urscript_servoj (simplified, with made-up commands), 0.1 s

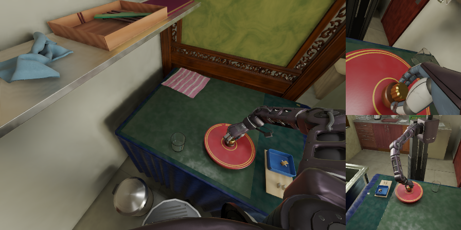R joints 74 60 -125 61 -26 59 54, 404 -370 99, 1 -1 -100, -6 100 -1, 37, tips 12 15 104, 20 64 105, 5 64 105, -8 34 55, -18 33 50. Torso joints 824. Base. Camera 125 -15 724, 62 -9 -78, -15 -99 0
servoj([1.2970, 1.0496, -2.1746, 1.0627, -0.4606, 1.0299, 0.9347])
rq_move(138)
set_thumb([0.012, 0.015, 0.104])
set_index([0.020, 0.064, 0.105])
set_middle([0.005, 0.064, 0.105])
set_ring([-0.008, 0.034, 0.055])
set_little([-0.018, 0.033, 0.050])
set_torso([0.824])
set_base([0.000, 0.000, 0.0000])

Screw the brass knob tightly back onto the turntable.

servoj([1.2868, 0.8997, -2.1779, 0.8887, -0.6142, 1.3013, 0.6284])
rq_move(139)
set_middle([0.005, 0.065, 0.105])
set_base([0.000, 0.000, 0.0001])
